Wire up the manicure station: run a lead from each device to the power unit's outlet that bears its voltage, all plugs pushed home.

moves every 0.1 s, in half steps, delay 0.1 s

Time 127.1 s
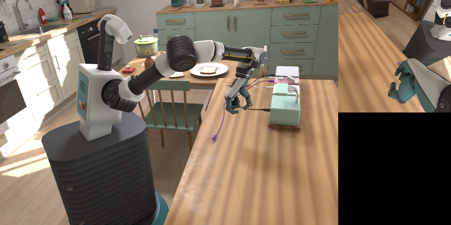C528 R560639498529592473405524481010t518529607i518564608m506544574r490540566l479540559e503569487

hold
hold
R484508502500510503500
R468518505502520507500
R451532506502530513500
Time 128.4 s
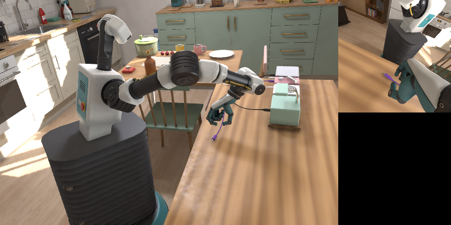C528 R537656501492594468406503533010t518529607i518564608m506544574r490540566l479540559e505580475

R482512505500514506500
R489506503
hold
R497496500
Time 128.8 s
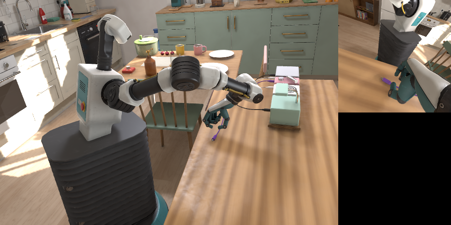C528 R534659502486594469408500540010t518529607i518564608m506544574r490540566l479540559e506582473

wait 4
R499498499
hold
hold
hold
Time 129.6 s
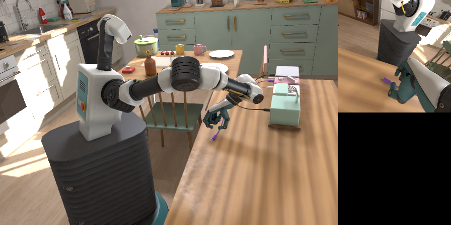C528 R534659501486594469408500540010t518529607i518564608m506544574r490540566l479540559e506582473

R491506489500508500500
R485516478500516500500
R485526475500518500500
R488528483500516500500
R493528493
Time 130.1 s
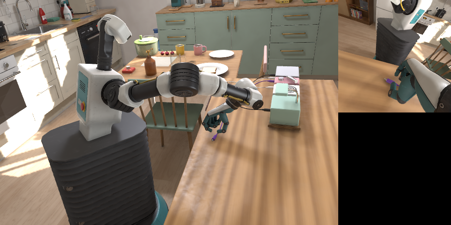C528 R533663498483594470413500548010t518529607i518564608m506544574r490540566l479540559e504588466

R496526499
R497518500
R497510500
R497504500
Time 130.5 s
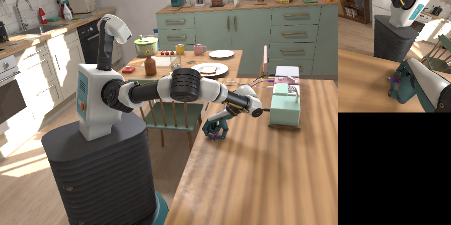C528 R532669497482594471414500551010t518529607i518564608m506544574r490540566l479540559e505590466

hold
hold
R497496500t500505500i501495500
R496492502
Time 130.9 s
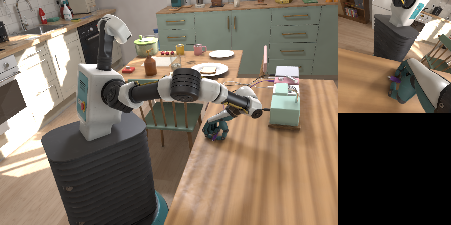C528 R532669497483594471414500551009t518530606i518563608m506544574r490540566l479540559e505590466

Ri501495500
Rt500502500i500495500
Ri500495500
Rt500501498i500496498
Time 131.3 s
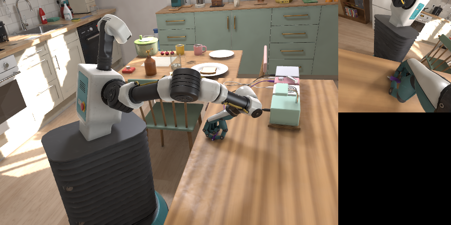C528 R532668498482594471414500551002t518534607i518558609m506544574r490540566l479540559e505589466

Rt501511493i502489492m500500497r500501498l500500498
Rt502519488i504483487r500500497
Rt503521487i505482486m500500497r500500497l501500497
Rt503522487i505479486m500500497r500500497
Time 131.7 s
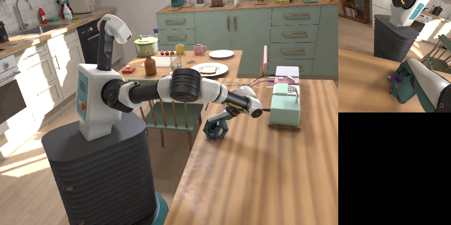C528 R532669497482594471414500551000t518535605i519557607m507544571r490540563l479540557e505589466

Rt502518490i504483489m500500497r500500497l501501498
Rt501513493i503486492m500500497r500500497l500501498
R497492500t500509495i502490494m500500497r500500497l500500498
R497474500m500500497l500500498
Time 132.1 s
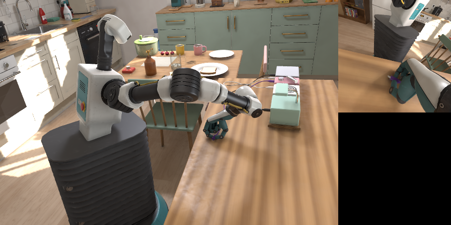C528 R532668497482594471414500551000t518535606i518556608m507544567r490540560l479540554e505589466

R497450500t501510495m500500497r500501497l500501498
R500424503498492496500
R502412504498480490500m500501498l500501498
R504416504498468487500m500501498r499501499
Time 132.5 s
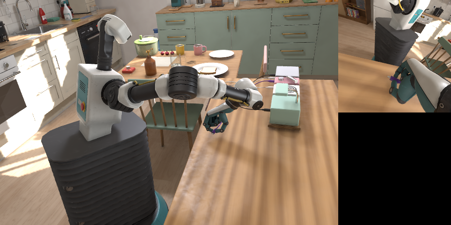C528 R533656498487594469411503546001t518535606i518556608m507544564r491541557l478541552e502584466

R503428500498462487500
R503446497497462489500
R501458493497466489500r500502499
R500470492497472492500
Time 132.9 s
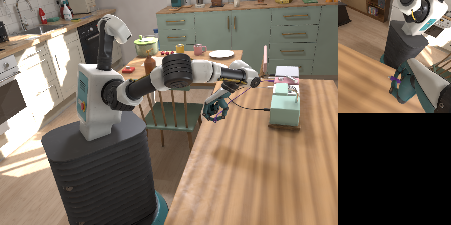C528 R534645497503594467403511522001t518535606i519556608m507545563r490542556l478542551e498576468

R498476493497478494500
hold
R497492500
R497496500
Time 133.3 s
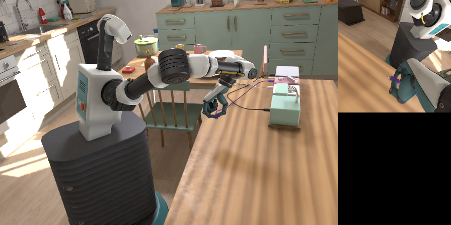C528 R535642496509594466402513512001t518535606i519556608m507545563r490543556l478542551e497573469

R497496500500500500500
hold
B500499501
B503495508
B509488521
B516480537
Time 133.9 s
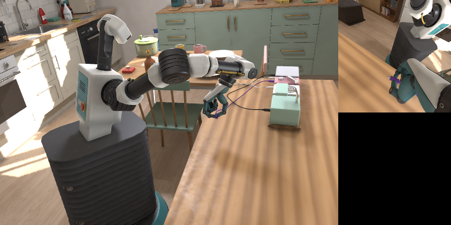C528 R536642497509594466402514511001t518535606i519556608m507545563r490543556l478542551e501573470

B522472552
B526466563
B529462571
B531461573
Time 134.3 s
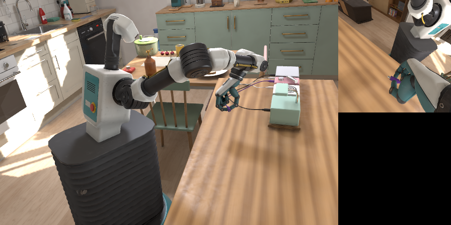C528 R556642514514594468401513495001t518535606i519556608m507545563r490543556l478542551e527574484

B531461573
B529463569
B526467563
B521473551
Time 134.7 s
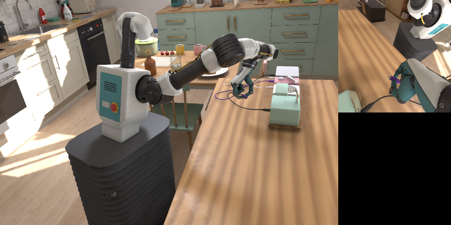C528 R577642541520594472404513475001t518535606i519556608m507545563r490543556l478542551e554573504

B515480537
B509488521
hold
hold
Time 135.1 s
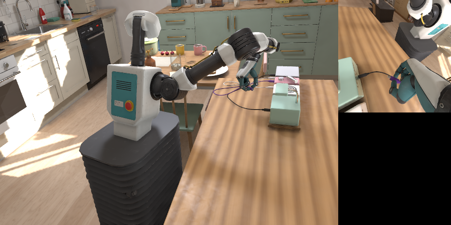C528 R584642555523594474407513466001t518535606i519556608m507545563r490543556l478542551e563573513

hold
hold
hold
hold
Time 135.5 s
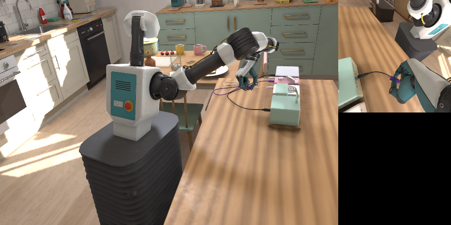C528 R584642554523594474407513466001t518535606i519556608m507545563r490543556l478542551e562573513

hold
hold
hold
R509504503501488499500
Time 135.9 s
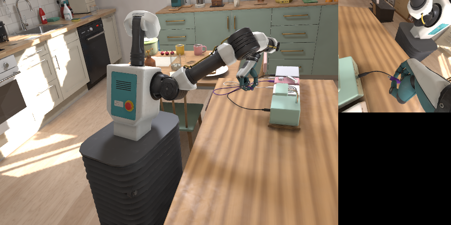C528 R584642554523594474407513466001t518535606i519556608m507545563r490543556l478542551e563573513

R520512505504474498500
R534522510506460497500
R543526513507450496500
R547532517507442496500t500509496i502489493
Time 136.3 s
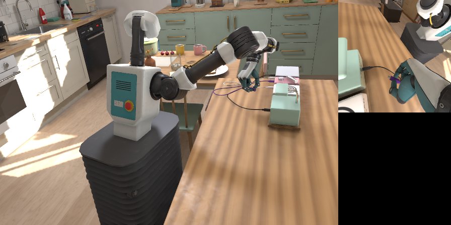C528 R589646556528594481415516450001t518535606i519556608m507545563r490543556l478542551e562572517

R543534519507440498500t500511495i502488492
R536534520507442498500t501513493i503486490
R529534519506448500500t501516492i502484489
R520528516504456501500t503518490i501483488
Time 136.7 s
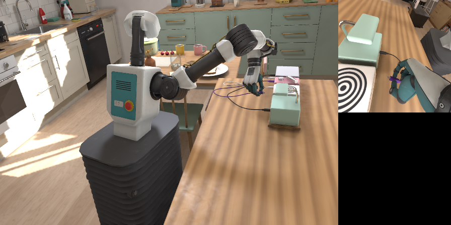C528 R598653561534594498441520422001t517535606i521556608m507545563r490543556l478542551e563572522

R515524514503464503500t503517490
R510516510503474500500t502512493i502487491m500501499l500501499
R507510507503482500500t501509495i502489493
R503504503
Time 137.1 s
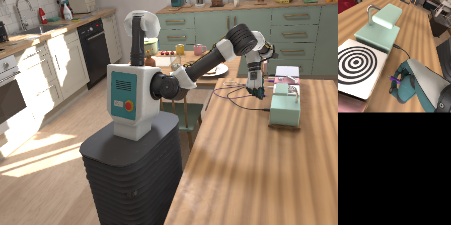C528 R602658564532594508460521411001t518535606i520556608m507546562r490543555l478542550e563572523

Rl500499501
hold
hold
hold
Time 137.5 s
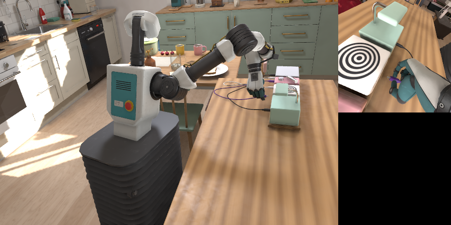C528 R602659564532594509462521410002t517534606i522556608m507546562r490544555l478542551e563573523

R503494497499506499500
R510494495499512499500
R514496494499514499500
R513496493499510499500
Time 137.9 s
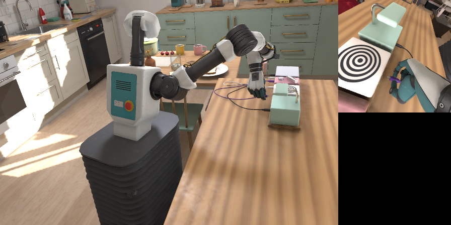C528 R604659563533594506457521412002t517534606i522556608m507546562r490544555l478542551e564573524

R510496493
R508496494t502510495m500499501
R507496496
R507496498
